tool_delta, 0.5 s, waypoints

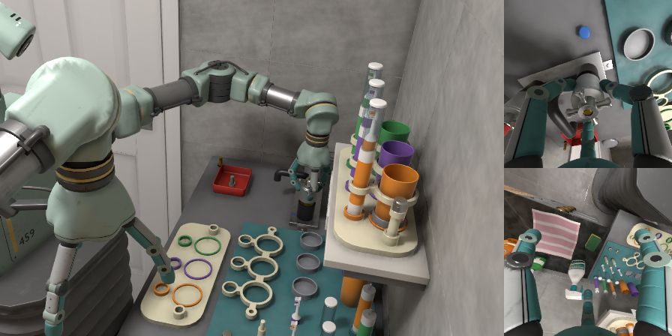R -159 444 434, 0 100 0, 37 0 93, 142, tips 0 -82 147, 71 41 147, -71 41 147. L 204 739 1082, 0 100 0, 1 0 -100, 40, tips 0 28 146, 24 -14 146, -25 -14 146. Base. Camera 841, 3 53 85, 100 -7 0

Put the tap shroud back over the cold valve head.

R500500500500500500500 L500500512500500500505t500503500i503498500m497498500 B500500500
